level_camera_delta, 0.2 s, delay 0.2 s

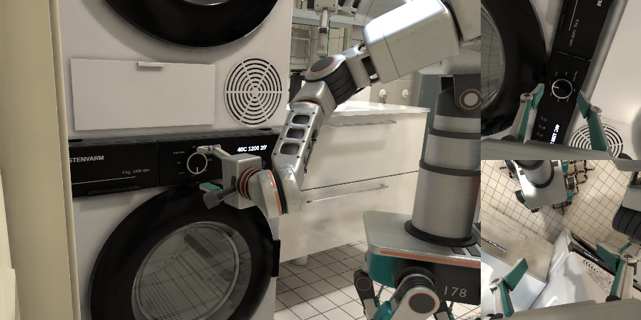R 227 -46 1094, 0 100 0, -24 0 -97, 144. L -73 223 855, -56 7 82, -8 -100 2, 76. Camera 1014, 1 23 97, 100 -3 0

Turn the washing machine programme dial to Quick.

R500500500 L533501443482484486500
